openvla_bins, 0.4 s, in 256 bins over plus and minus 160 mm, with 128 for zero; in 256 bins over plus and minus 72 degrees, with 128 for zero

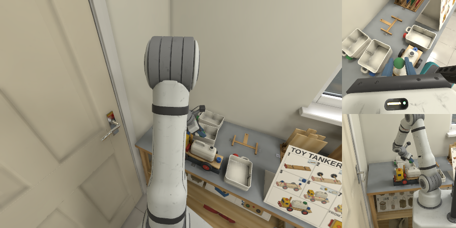R 165 97 772, 63 54 55, 14 62 -77, 30. Base. Head -51 39. Camera 1533, 0 -78 -63

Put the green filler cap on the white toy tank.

142 161 117 128 135 134 47 128 128 128 128 128
